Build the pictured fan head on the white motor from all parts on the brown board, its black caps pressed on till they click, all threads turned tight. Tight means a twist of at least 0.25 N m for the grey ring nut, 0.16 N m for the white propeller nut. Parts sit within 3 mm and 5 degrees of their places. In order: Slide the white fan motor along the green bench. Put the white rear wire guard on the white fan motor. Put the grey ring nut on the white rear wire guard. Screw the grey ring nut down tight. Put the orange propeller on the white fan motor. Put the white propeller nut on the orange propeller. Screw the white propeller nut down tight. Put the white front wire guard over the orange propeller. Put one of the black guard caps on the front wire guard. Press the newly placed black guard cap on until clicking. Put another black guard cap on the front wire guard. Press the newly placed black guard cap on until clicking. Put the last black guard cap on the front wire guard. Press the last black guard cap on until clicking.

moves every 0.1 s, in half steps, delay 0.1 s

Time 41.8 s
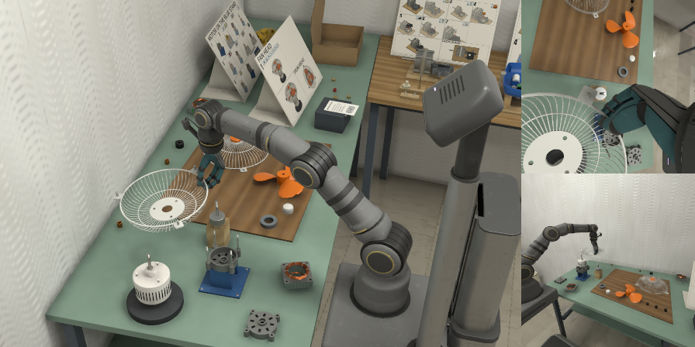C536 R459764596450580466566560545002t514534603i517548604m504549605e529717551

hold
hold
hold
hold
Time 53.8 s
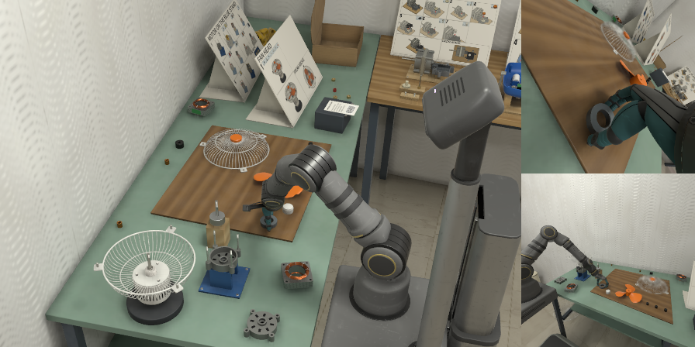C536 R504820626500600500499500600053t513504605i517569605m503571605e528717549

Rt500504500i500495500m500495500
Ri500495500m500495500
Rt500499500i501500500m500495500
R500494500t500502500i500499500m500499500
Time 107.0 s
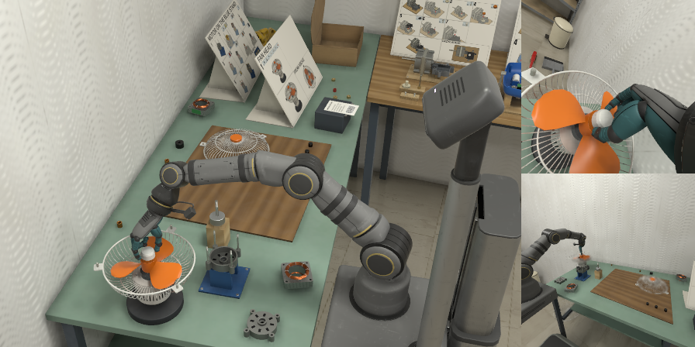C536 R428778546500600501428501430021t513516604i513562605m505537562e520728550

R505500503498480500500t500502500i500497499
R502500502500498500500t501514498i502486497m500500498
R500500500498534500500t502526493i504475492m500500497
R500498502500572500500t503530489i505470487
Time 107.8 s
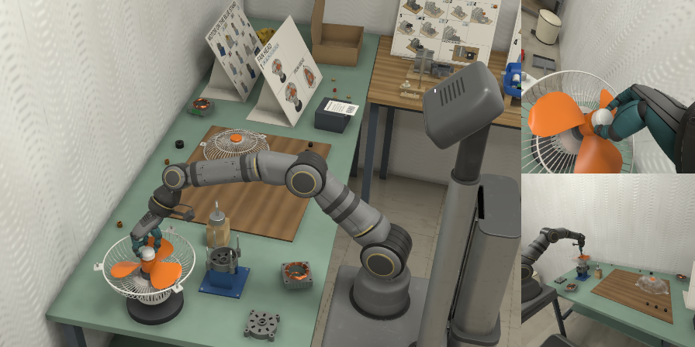C536 R428778547500600500405500469014t512520604i513558605m505537558e528714542

R502500502500622500500t504519494i502480493m500500497
R502500502500622500500t505516496i499482495
R502498500502622500500m500500498
R500498502502622500500t505515496i499482495m500501498
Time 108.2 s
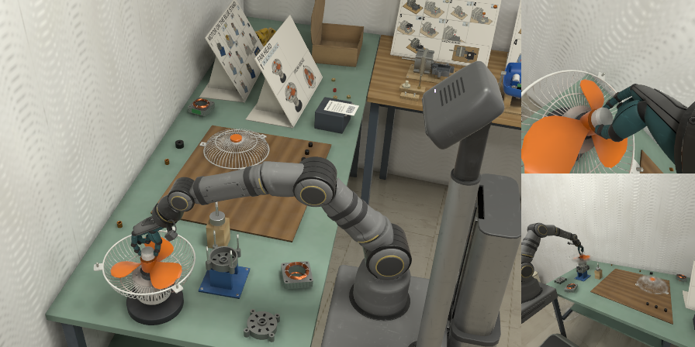C536 R428778547500600498408501540015t512521604i515559605m505537555e528713523

R500496502504622499500t503513497i501484496
R500496500504620499500t501511498i501487497
R502498500504594499500t499505499i501495499
R502498498502558500500t499501499i500501500m500499501
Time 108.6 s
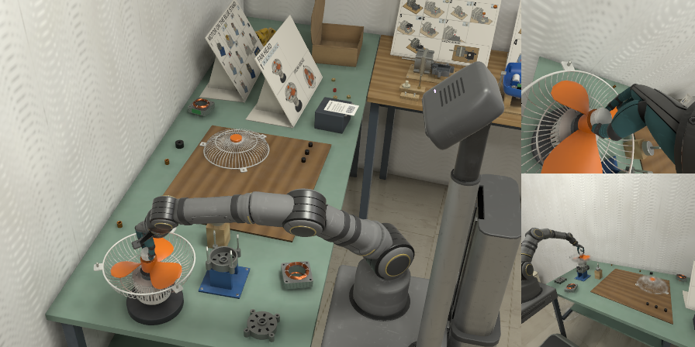C536 R428778547500600499458501591016t515519605i513558605m505538553e518727513

Rt500500499i501502500
Rt500499500i500502500
R500498502500470500500t500498500i500502500
R501500504500430500500t500496500i500504500
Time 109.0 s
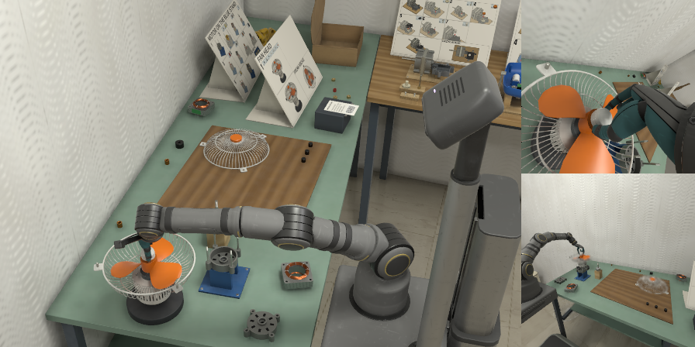C536 R428778547500600500473500596019t514518604i513562606m505537554e517729514

R502500502500394500500t499494500i500506500m500500504
R504500501500382500500i500504500m500500505
R502500500498378500500t499497500m500500505
R500500502498378500500m500500505
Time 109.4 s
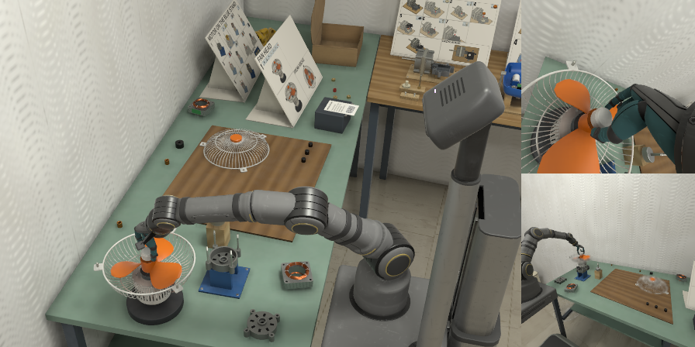C536 R428779547501600500424501565027t513512604i513567606m505536558e526715520

R500498502500378502500
R500496502500378502500
R498494502498378502500e494524608
R498494502496376503500t500502500i500498500
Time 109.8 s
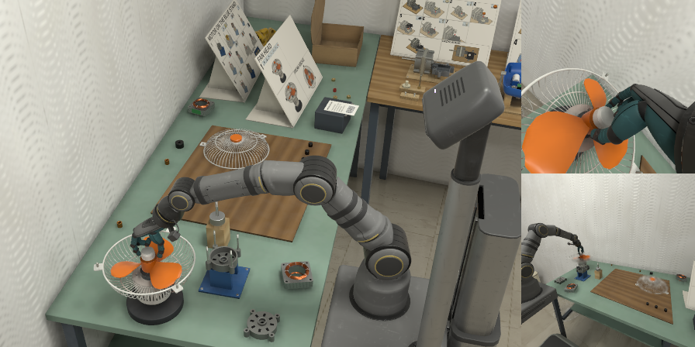C536 R429779547501600501400501498027t513512604i513567606m505536562e529713538

R498494502496376503500t500505500i500495500
R498496502496378503500
R501498504496406503500t500505500i500494500
R501500504496442501500t500504500i500494500
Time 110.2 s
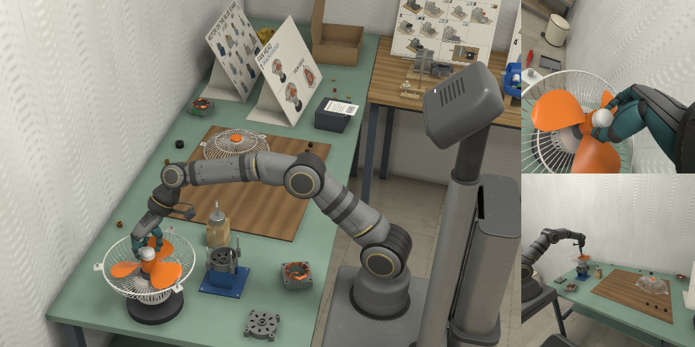C536 R428778546500600501427501432021t513516604i513562606m505536562e520727550

Rt500504500
Rt500501500i500499499
R502500500500526500500t500509498i501488497
R500500502500564500500t501520495i503477493m500500498
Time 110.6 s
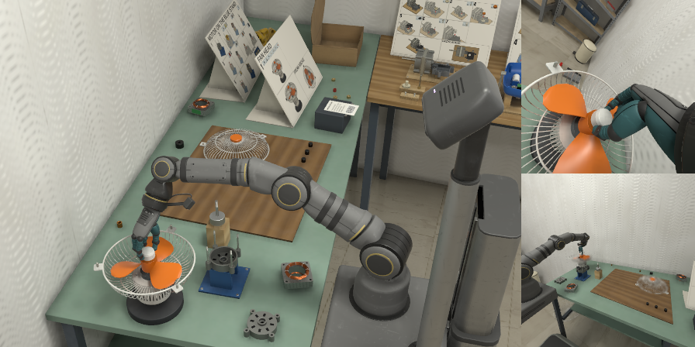C536 R428778547500600500439500421018t513518605i513560606m505536562e518731551

R502498502500598500500t503530489i505469487m500500497
R503498504500614500500t503531489
R503498504500620500500t504530489m500500497
R503500504500622500500t503527491i505472489
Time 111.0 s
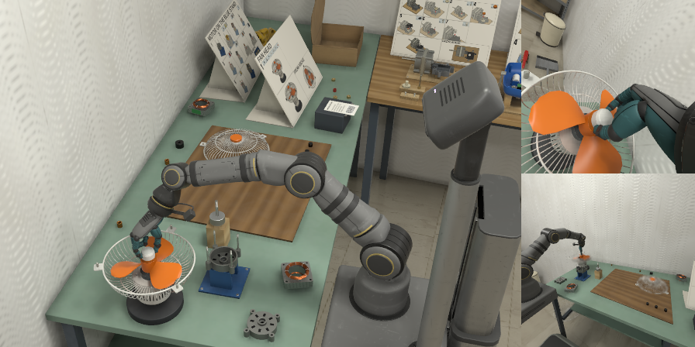C536 R428779547500600500406500465015t512520604i512558605m506537559e528715543

R503500504500622500500t503523492i505475491m500500497
R505500503500622500500t502519494i503479493
R502498500500622500500t502514496i497482494m500500497
R500496498502624500500t507517495i494478492
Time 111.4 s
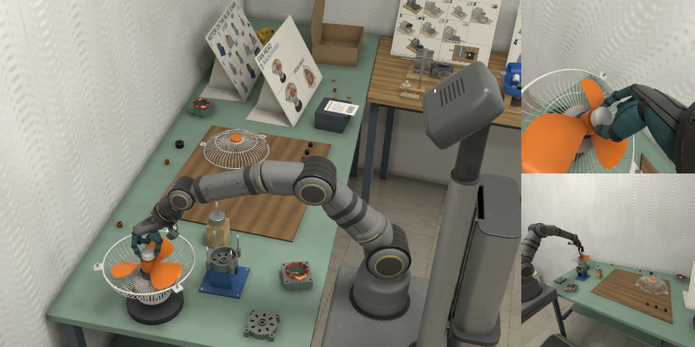C536 R428779547500600498407501536014t510521604i518559606m506537556e528713524

R501496504504624499500t505518495m500500498
R502496502504624499500t502516496i502480494m500501498
R502496500504600499500t499508498i500491498m500501500
R502496500502564500500t498501500i499501500m500500501
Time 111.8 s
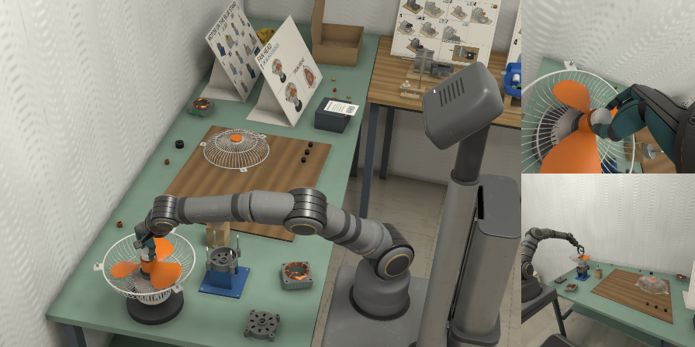C536 R428779547500600499455501589016t515519604i512558605m506537553e519726514

R504496499502530500500t499500500i501502500
Rt499499500i500502500
Rt500499500i501502500
R500500502t499497500i500503500
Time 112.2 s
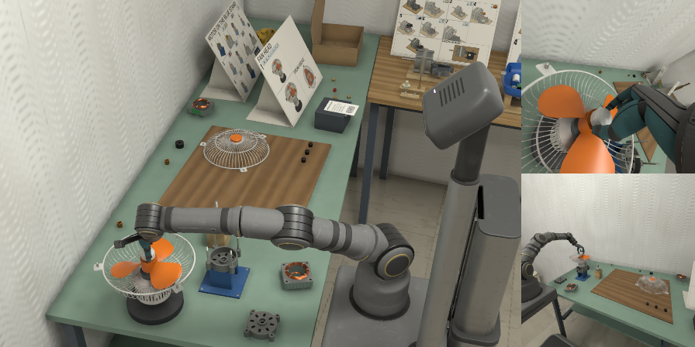C536 R428778547500600500474500597019t514518604i513562606m506537554e516730514

R500500502500500500500t499494500i500506500m500499503
Ri500504500m500500505
Rm500500505
Rm500500505
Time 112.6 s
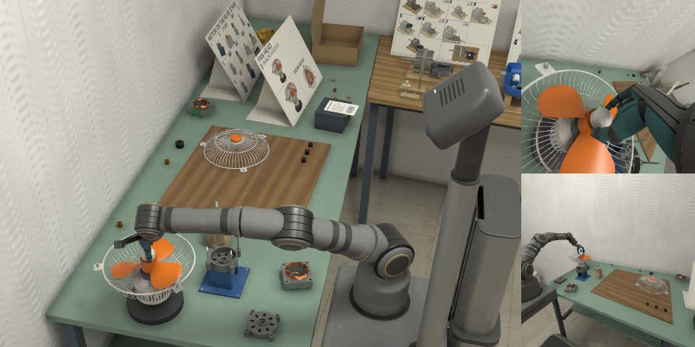C536 R428778547500600500475500597026t513513604i513566606m506536558e516731514

R500500502500474500500
R500500502500436500500
R502500502498400500500
R502498502498384500500
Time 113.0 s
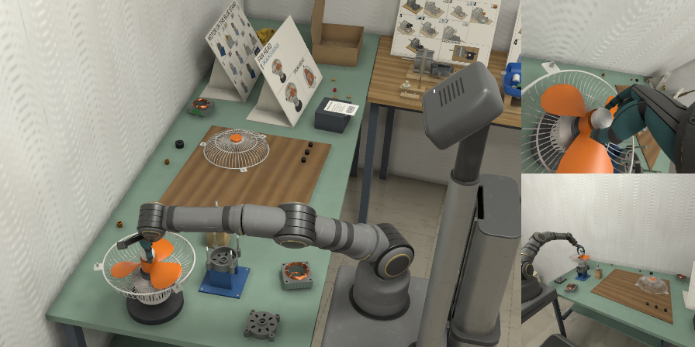C536 R428779547500600500454500589027t513512604i513567606m506536562e521722514

R502500502498380500500
R500500502500378502500
R500498502500378502500
R500496502500378502500
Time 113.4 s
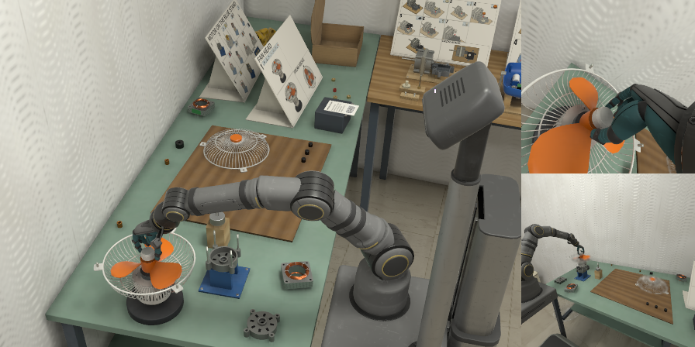C536 R428779547501600500407501537027t513512604i513567606m506536562e528712528

R498494502498378502500
R498494502496378503500t500501500i500499500e480542600
R499494504496378503500t500505500i500495500
R498496502496378503500
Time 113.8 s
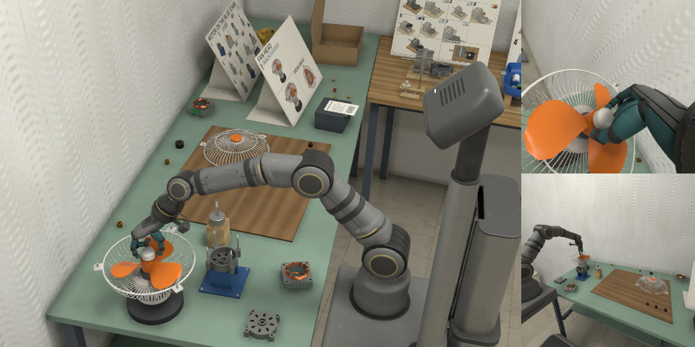C536 R428779546501600501406501466026t513512604i513566606m506536562e526718545

R501498504496400501500t500505500i500494500
R501500506496436501500t500504500i500494500
R503500506498470500500t499500500i500498500
R503500504498488500500t500510498i501489497m500500499
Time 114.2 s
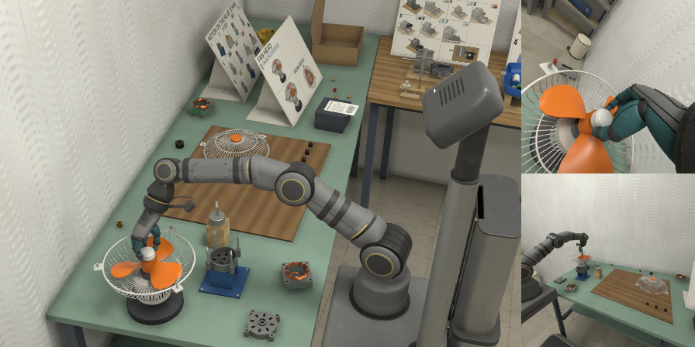C536 R428778547499600500437500422019t513517605i513560606m506536562e518731551

R502498502500518498500t501522494i503478492m500500498
R500498502500558498500t503530489i505469487m500500497
R502498502500592498500t503527491i504473489m500500497
R502498502500612500500t503529489i504471488m500500497
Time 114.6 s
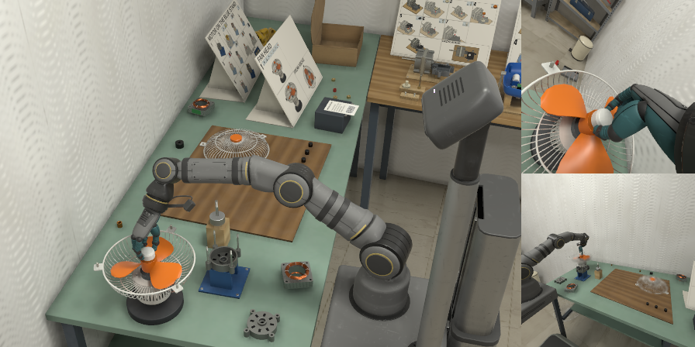C536 R428779547500600500425500434015t513519604i513558605m506536560e523723549

R502498502500618500500t503530489i505470488m500500497
R504500501500622500500t504528490i503472488
R502500502500622500500t506526491i502473489m500500497
R503500504500622500500t505521494i503476492
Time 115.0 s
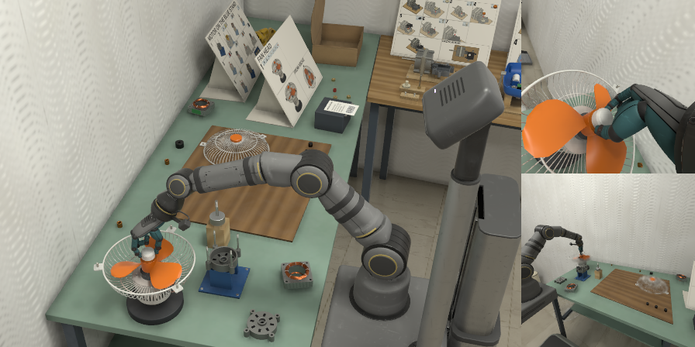C536 R428779547501600499400501498015t512520604i513559605m506536556e529712534

R502498502502622500500t503518495i503480494m500500498
R502496502502622500500t501515496i503482495m500501498
R500496500504624499500t499513497i503484496
R500496502504624499500t499512497i503485496
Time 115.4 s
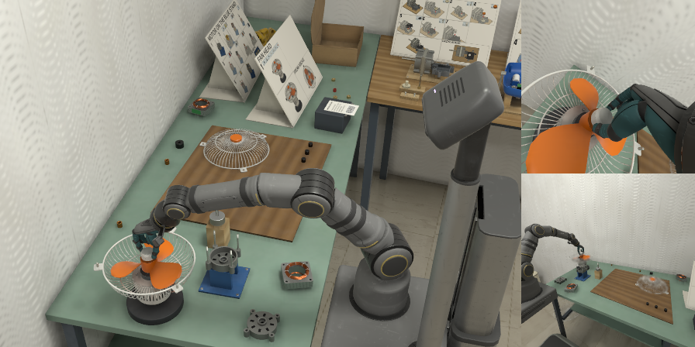C536 R428779547501600498424502565016t515520604i512559605m506537553e524718517

R502498500504606499500t500507498i501492498
R502498500502570502500t501502500i499500500m500500501
R502498500502536500500t501501500i498501500
Rt501500500i499502500
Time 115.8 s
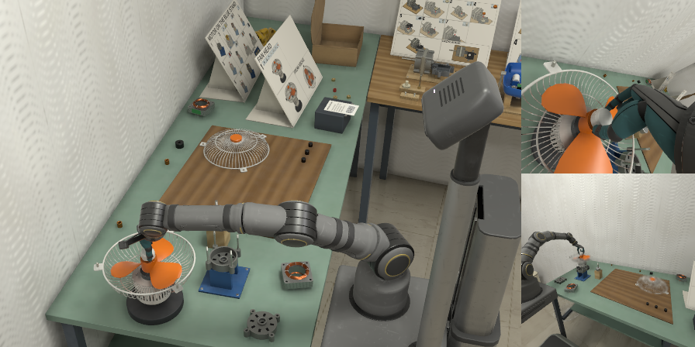C536 R428779547499600499471500596018t514518604i513560605m506537553e517730514

R502498502500486500500t501499500i500502500
R500500502500446500500t501498500i500502500
R502500502500408500500t500494500i500506500m500499503
R502500502500386500500t499495500i500504500m500500505
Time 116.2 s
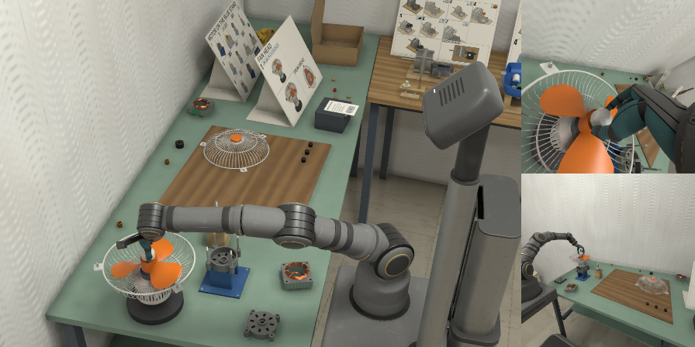C536 R428779547500600500458500591021t515516605i512563605m506537554e521723514

R502500500498378500500m500499506
R502500500498378500500t499499500m500500505
R500498500500378502500t499500500
R500496502500378502500
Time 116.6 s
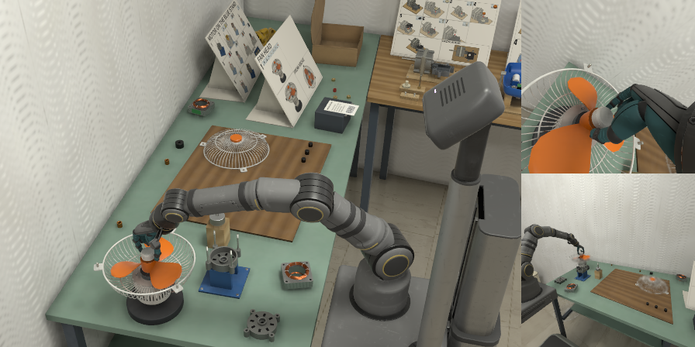C536 R429779547502600499409502540027t514512605i512566605m506536561e528712527

R498494502498378502500m500500501
R499494504496378503500
R498494502496376503500t500505500i501495500
R498494502496376503500
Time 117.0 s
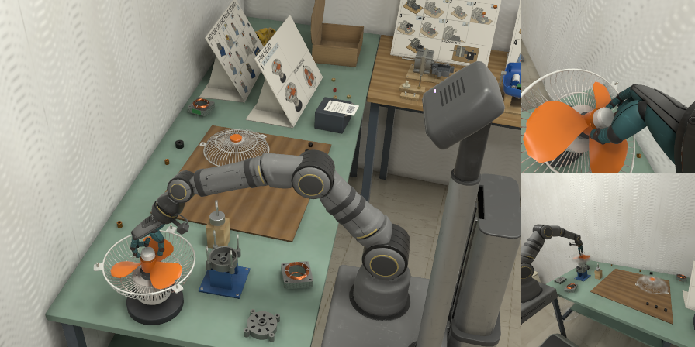C536 R428779546501600501405502470027t513512605i512566605m506536562e527717545

R499496504496394503500t499505500i500494500
R501500506496428501500t500504500i500494500
R503502506498464500500t500501500
R502500502498486500500t500510498i501489497m500500499
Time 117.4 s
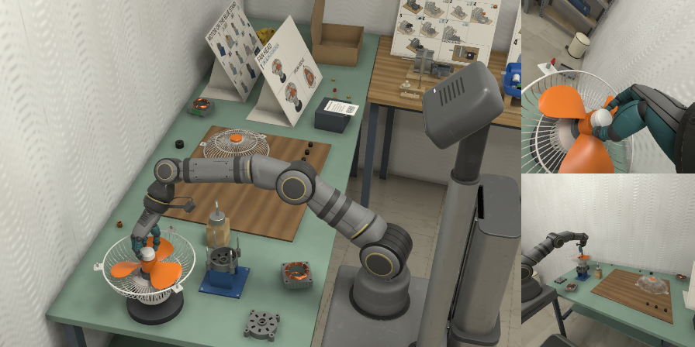C536 R428778547500600500437500423019t513517605i512561606m506536562e518731552

R502500500500512500500t501521494i503477492m500500498
R502500500498550498500t502530489i505469487m500500497
R502498502500584498500t502526491i505474490e554406466
R502498502500608500500t503529489i505472488m500500497
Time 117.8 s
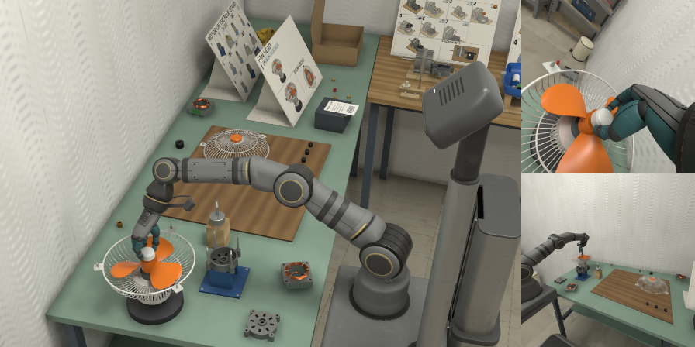C536 R428779547500600500427500431015t511519604i514558605m506536560e523724550

R502498502500618500500t506528490i502471488
R504500501500622500500t509527490m500500497
R503500504500622500500t510526491i503474490
R503500504500622500500t507521493i504478492m500500497
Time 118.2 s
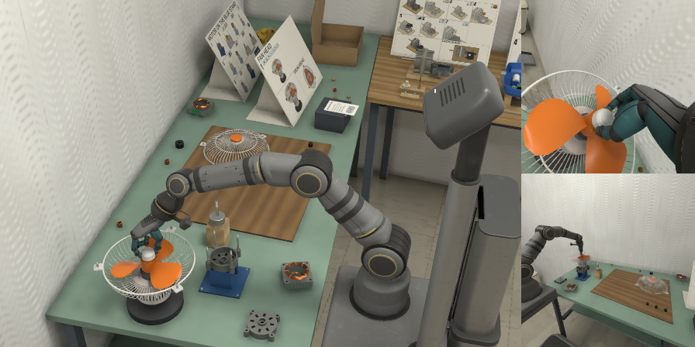C536 R428779547501600499400501494015t511520604i512559605m506536556e529712535

R502498502502624500500t504516495i503482494
R502498500502624502500t502512497i503484496m500500498
R500496500504624501500t501512497i503485496m500501499
R500496500504624501500t501515496i503482495m500501499
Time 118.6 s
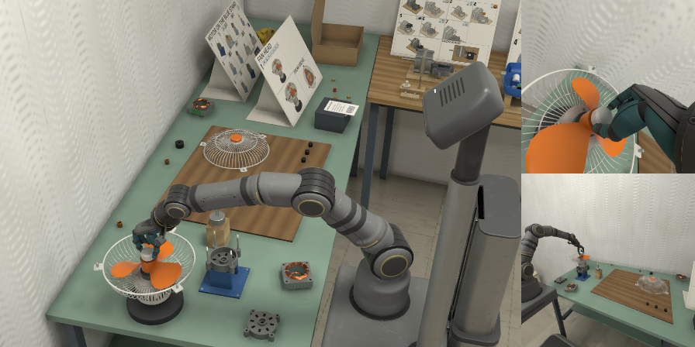C536 R428779547501600498421501562015t514520604i513559605m506537554e525717517

R500496500502612500500t500511498i501487497
R500498498502578500500t501503499i500497499m500499500
R500498500502544500500t501500500i499502500
Rt502500500i500502500
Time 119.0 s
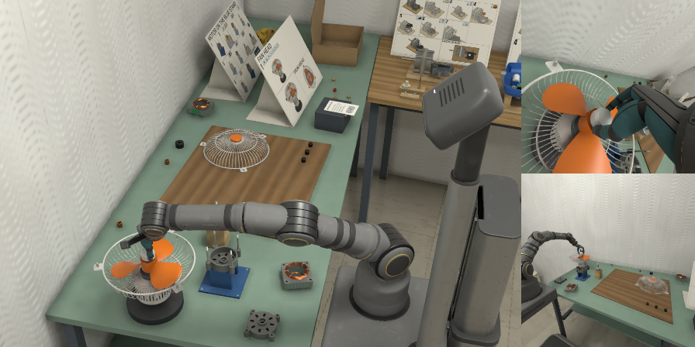C536 R428779547500600499470501595017t513518604i513560605m506537553e517730514

R502498502500496500500t501499500i500502500
R500498502500454500500t500498500i500502500
R502500502500414500500t500493500i500506500m500500503
R502500502500388500500t499494500i500504500m500500505
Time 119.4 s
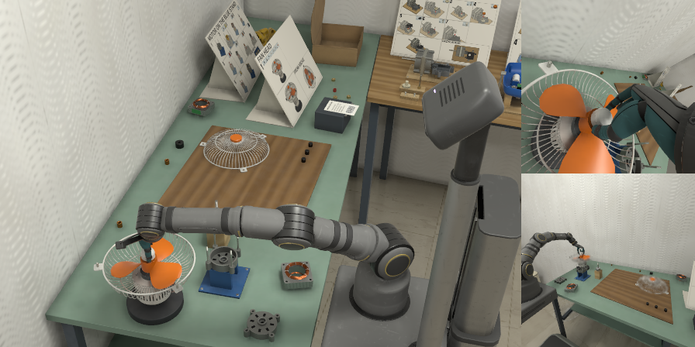C536 R428779547500600500460500592020t514517604i512563605m506536553e520724513

R504500499500380500500t499496500m500501506
R502500500500378500500t499499500m500500505
R500498500500378502500m499500504
R498498502498378502500
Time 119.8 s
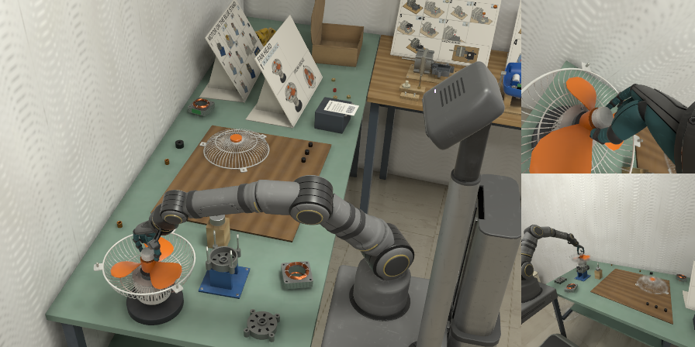C536 R429779547502600500410501544027t513512604i512566605m506536560e528713526

R498494502498378502500i500501500
R498494502498376502500
R498492502496376503500t499504500i500496500m500500501
R498494502496376503500t499505500
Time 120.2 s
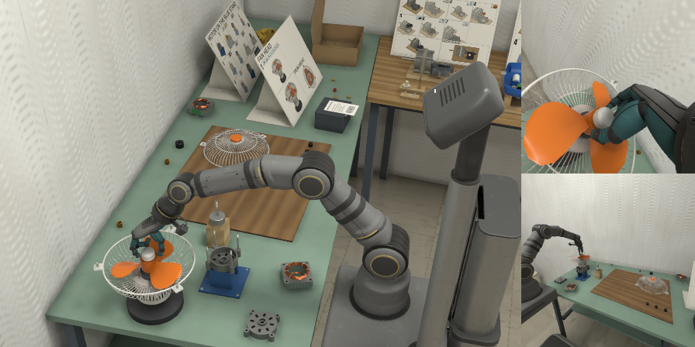C536 R428779546501600502404502473027t513512604i512566605m505536562e527717544

R499496504496388503500t500505500i500495500
R501498504496422501500t500504500i500496500
R503500504496458501500t500504500i500496500
R502500502498482500500t500504500i500496500
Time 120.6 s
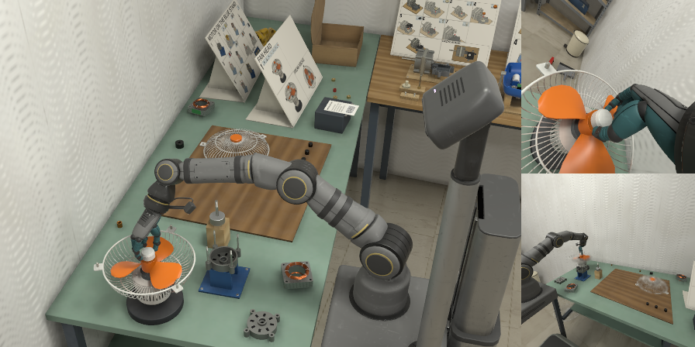C536 R428779547500600500436500423019t513517604i513561605m505536562e519731551

R502500502t500501500i500499500
Rt501512497i502487497m500500498
Rt502524492i503476492m500500497
Rt503530489i505470488
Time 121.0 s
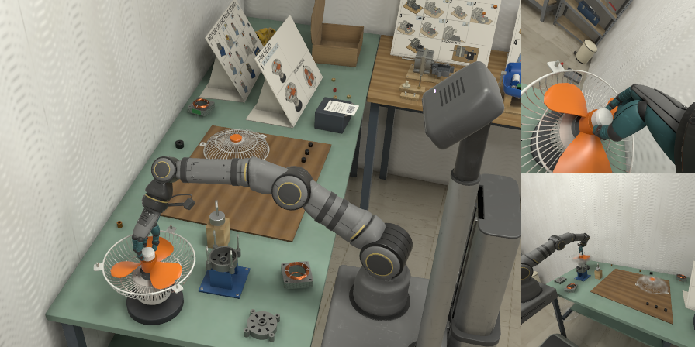C536 R428779547500600500440500420014t513521604i512559605m505536560e518732552

Ri505471488m500500497
hold
R500498502500512500500t503526491i505474490m500500497
R500498500500544498500t502524492i504476492
R500498502500580498500t501520494i503480494m500500497
R502498502500606500500t501517495i503483495
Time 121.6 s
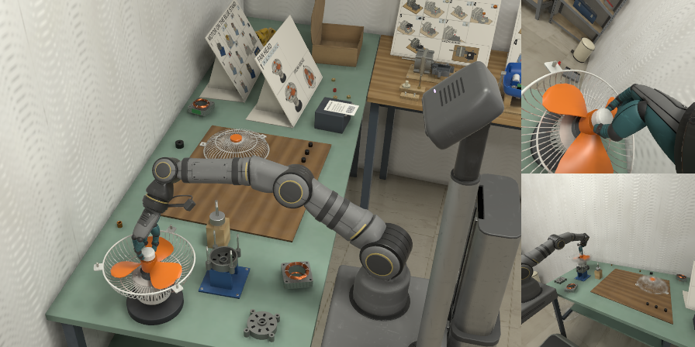C536 R428779547500600500429500429014t513520604i512558605m505536556e522725550

R502500502500616500500t501515496i503485496m500500498
R502500502500620500500t500513497i502487497m500501498
R502500502500620500500t501512497
R502500502502622500500t502514497i502484496
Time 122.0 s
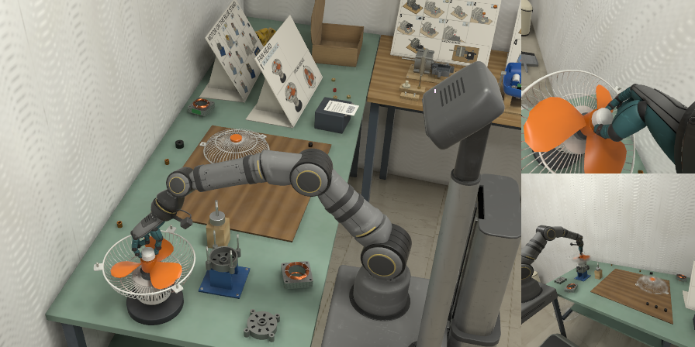C536 R428779547501600499400501491015t512521604i513559605m505537554e529712537

R500500502502622500500t503517495i503480494m500501499
R500498502502622500500t502518495i503479493e473536383
R500498502502622500500
R500498502504622499500t502520494i502478493
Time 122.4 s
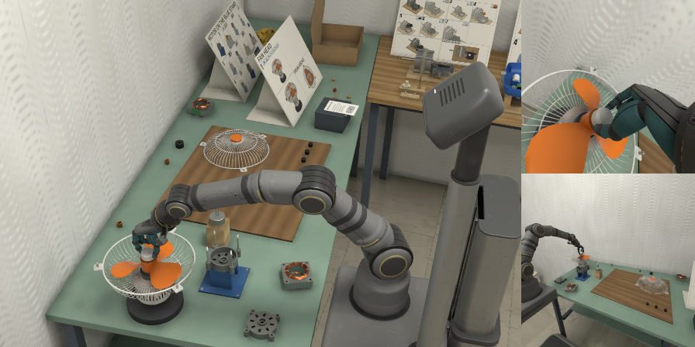C536 R428779547500600498419501559015t513521604i514559605m505538552e525716518

R500498502504616499500t501516495i501483495
R502498500504586499500t500506499i500494499
R502498500502550500500t500501500i501501500
Rt500499500i501502500
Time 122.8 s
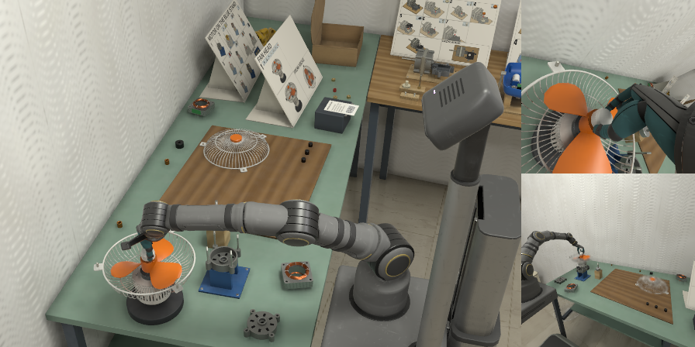C536 R428779547499600500469500595017t513519604i513559605m505538552e517730513

R502498502498500498500i500502500
R500498502498462500500t500498500i500502500
R501500504500422500500t500494500i500505500m500499502
R502500502500392500500t500493500i500505500m500499505
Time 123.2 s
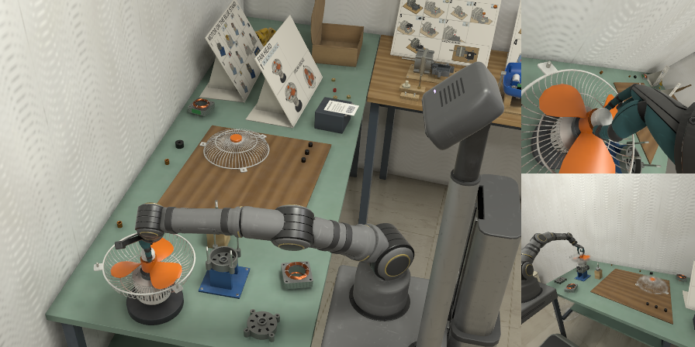C536 R428779547500600499463501593020t513517605i514562605m505538552e520725513

R504500499500380500500
R502500500498378500500t500498500i499501500m500500505
R502500500500376502500m500500505
R500498502500378502500m500500504
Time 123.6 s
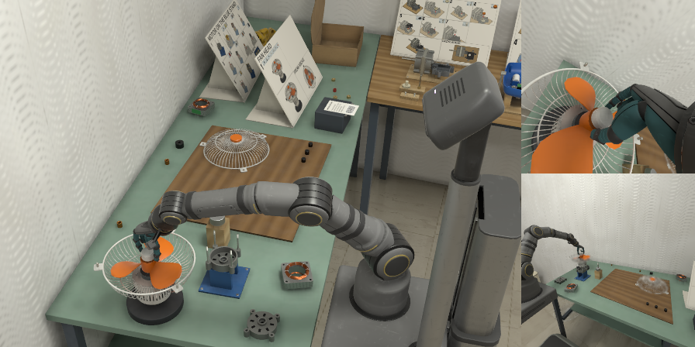C536 R429779547501600499412502547027t513511605i513566605m505537558e528713525

R498494502498378502500m500500503
R498492502498378502500
R498494502496376503500t500503500i500497500
R498496502496376503500t500505500i500495500
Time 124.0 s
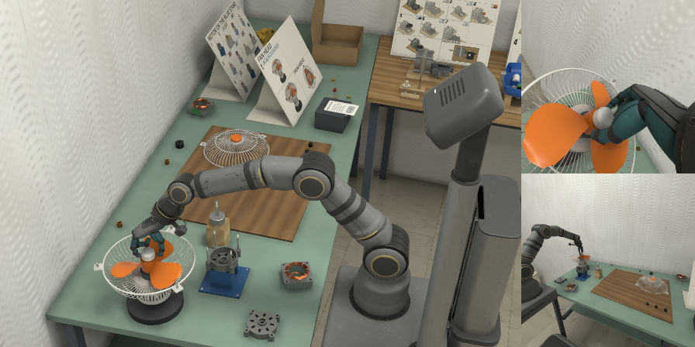C536 R429779547501600501403502477027t513512605i513566605m505537562e527716544

R498496502496382503500t500505500i500495500
R500498502496414503500t500505500i500495500
R503500504496450501500t500504500i500495500
R502500502498480500500t500505499i500495499
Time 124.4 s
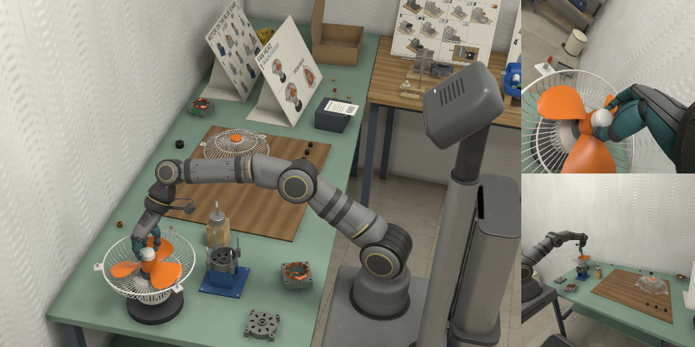C536 R428779547500600500435500424019t513517605i513561605m505537562e519731551

R500500502498498500500t501516496i502483496m500500498
R500498500500534500500t502527491i504473490m500500497
R500498502500572498500t503529489i505471488
R502498502500602500500t503531488i505470487m500500497
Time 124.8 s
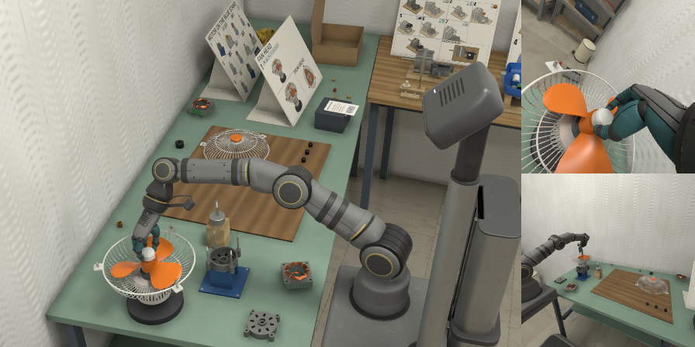C536 R428779547500600500431500427015t513520604i512558605m505537560e522726551

R502498502500616500500t503529489i505472488
R502500502500620500500t503527491i505474490m500500497
R502500502500622500500t503523493i503476492
R502500502500622500500t503519494i504479493m500500497
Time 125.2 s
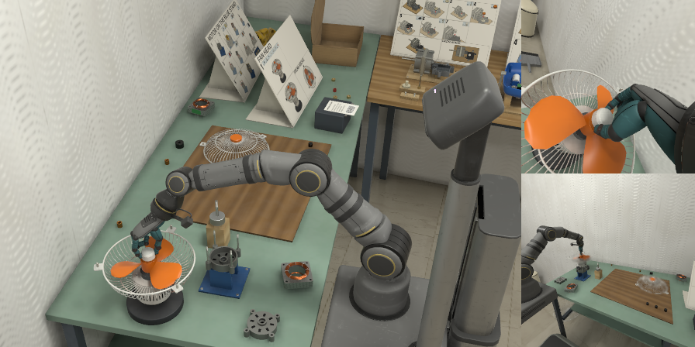C536 R428779547501600500401501487015t512520604i512558605m505537557e529713538

R502500502500622500500t502515496i503483495
R500498502502622500500t502512497i500485496m500500498
R500498502504622499500m500501498
R500496502504622499500t501514497i501483496
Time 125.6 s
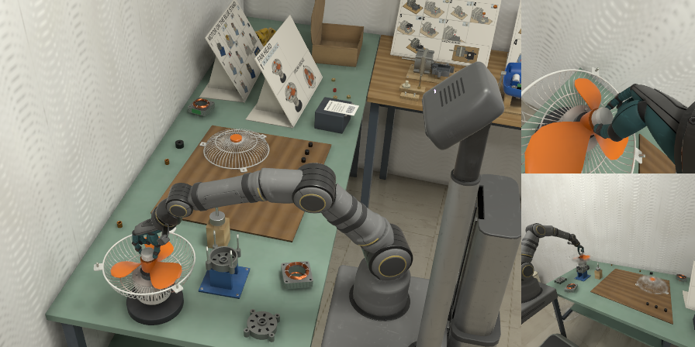C536 R428779547500600498417501556015t514520604i513559605m505537554e526716519

R500496502504620499500i502484496
R502498500502592500500t500506499i501494499
R502498500502556500500t500501500i500501500m500499501
R502498500500524500500t501500500i500502500
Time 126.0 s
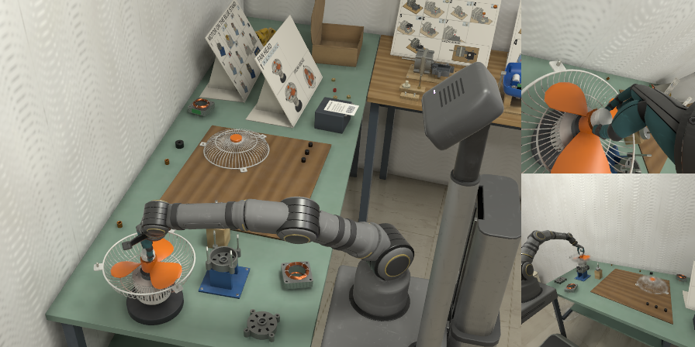C536 R428779547500600499468500595017t513518605i513559605m505538553e517729514

Rt501499500i500502500
R502498502500470500500t500498500i500502500
R500500502500428500500t500496500i500504500
R502500502500394500500t500493500i500505500m500500504
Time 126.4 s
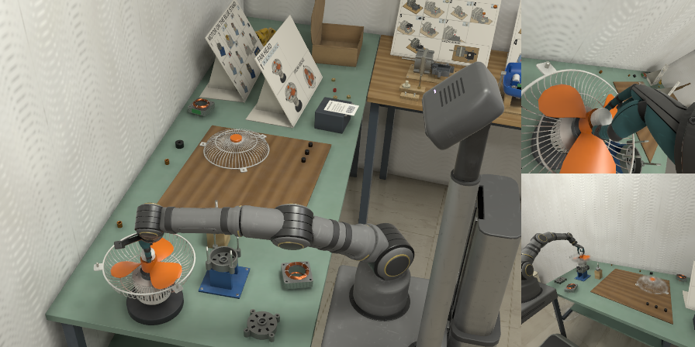C536 R428779547500600500466500594020t514516605i513562606m505537554e519725514

R502500502500382500500t500495500m500500505
R502502500500378500500t499498500m500499506
R500500500498378502500m500500505
R500498502498378502500i499500500
